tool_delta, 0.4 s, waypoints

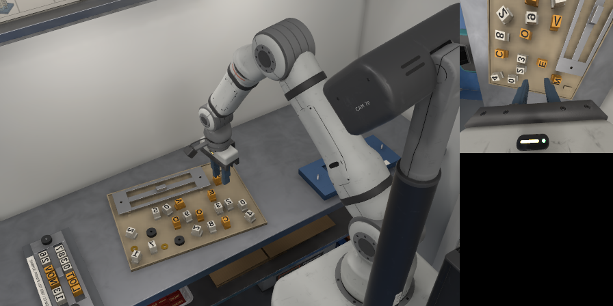R -69 1064 1044, 1 100 0, -65 0 76, 32. Base. Camera 1159, -3 68 73, 100 4 0

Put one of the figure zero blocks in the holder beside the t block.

R644555519499500493500 B500500500
